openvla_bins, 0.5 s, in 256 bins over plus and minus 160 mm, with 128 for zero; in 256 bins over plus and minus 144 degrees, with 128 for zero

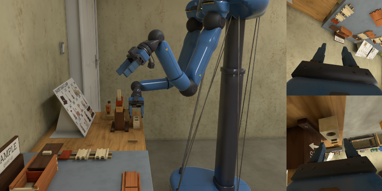R -42 121 1569, 2 80 -60, 100 -1 2, 60. L -86 -99 1104, -65 72 -26, 53 19 -83, 52. Base. Camera 540, 0 -97 -23

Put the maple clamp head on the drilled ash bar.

128 143 124 128 128 128 162 128 128 128 128 128 128 140 128 128 128
